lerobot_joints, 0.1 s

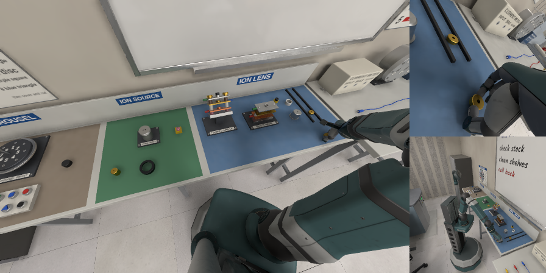R joints 24 12 120 9 0, 537 -194 0, 2 -1 -100, 92 -40 3, 10, tips 18 28 107, 18 63 108, 6 43 71. Torso joints 460. Base. Head 23 58. Camera 4 199 547, 49 20 -85, 38 -92 0
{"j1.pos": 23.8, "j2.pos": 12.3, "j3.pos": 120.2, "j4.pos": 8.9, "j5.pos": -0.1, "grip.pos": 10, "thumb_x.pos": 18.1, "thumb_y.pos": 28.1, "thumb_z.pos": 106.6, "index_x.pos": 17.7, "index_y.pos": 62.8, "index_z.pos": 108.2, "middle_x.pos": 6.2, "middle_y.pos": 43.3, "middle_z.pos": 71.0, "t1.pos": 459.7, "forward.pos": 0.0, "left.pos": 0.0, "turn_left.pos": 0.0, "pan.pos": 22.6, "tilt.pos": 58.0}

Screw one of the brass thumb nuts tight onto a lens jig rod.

{"j1.pos": 23.8, "j2.pos": 12.3, "j3.pos": 120.2, "j4.pos": 8.9, "j5.pos": -0.1, "grip.pos": 0, "thumb_x.pos": 18.0, "thumb_y.pos": 41.8, "thumb_z.pos": 100.6, "index_x.pos": 20.7, "index_y.pos": 46.5, "index_z.pos": 100.2, "middle_x.pos": 6.2, "middle_y.pos": 43.3, "middle_z.pos": 68.0, "t1.pos": 459.7, "forward.pos": 0.1, "left.pos": 0.0, "turn_left.pos": 0.0, "pan.pos": 22.6, "tilt.pos": 58.0}
